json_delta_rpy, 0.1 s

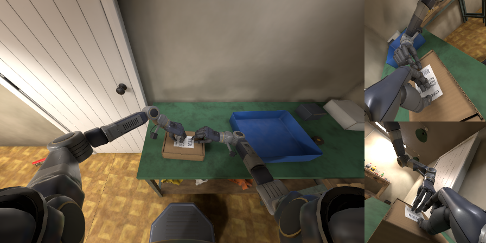R 473 -72 104, 4 83 -55, 11 55 83, 8, tips 16 30 124, 15 62 125, 6 44 75, -10 40 66, -21 39 59. L 479 25 94, 0 -4 -100, 6 100 -4, 15, tips 15 -34 124, 24 -63 125, 6 -63 125, -10 -40 66, -22 -39 60. Base. Head 0 50. Camera 109 -2 703, 64 0 -77, 0 -100 0

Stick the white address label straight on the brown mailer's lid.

{"right": {"grip": 0.10}, "left": {"grip": 0.32, "thumb": {"thumb_x": 1.0, "thumb_y": 0.5, "thumb_z": 0.6}}}
